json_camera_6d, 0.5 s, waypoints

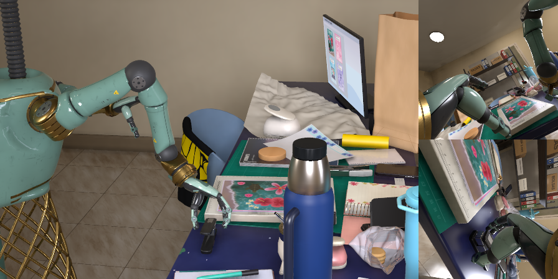R 1 201 1654, 4 99 -17, 99 -7 -16, 55, tips 13 7 105, 18 74 106, 3 75 105. L -166 -47 1893, 63 73 -27, -67 69 28, 81, tips 13 10 103, 18 -89 104, 3 -89 105. Camera 773, -3 -94 -34
{"right": {"position": [0.001, 0.201, 1.654], "rotation": [0.167, 0.158, 0.973, 0.985, -0.069, -0.158], "gripper": 0.055, "thumb": [0.013, 0.007, 0.105], "index": [0.018, 0.074, 0.106], "middle": [0.003, 0.075, 0.105]}, "left": {"position": [-0.166, -0.047, 1.893], "rotation": [-0.393, -0.002, -0.920, -0.669, 0.687, 0.284], "gripper": 0.081, "thumb": [0.013, 0.010, 0.103], "index": [0.018, -0.089, 0.104], "middle": [0.003, -0.089, 0.105]}}

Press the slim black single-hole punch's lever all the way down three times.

{"right": {"position": [0.002, 0.212, 1.657], "rotation": [0.152, 0.157, 0.976, 0.987, -0.073, -0.142], "gripper": 0.043, "thumb": [0.013, 0.012, 0.104], "index": [0.018, 0.068, 0.105], "middle": [0.004, 0.066, 0.105]}, "left": {"position": [-0.166, -0.047, 1.893], "rotation": [-0.393, -0.002, -0.920, -0.669, 0.687, 0.284], "gripper": 0.081, "thumb": [0.013, 0.010, 0.103], "index": [0.018, -0.089, 0.104], "middle": [0.003, -0.089, 0.105]}}
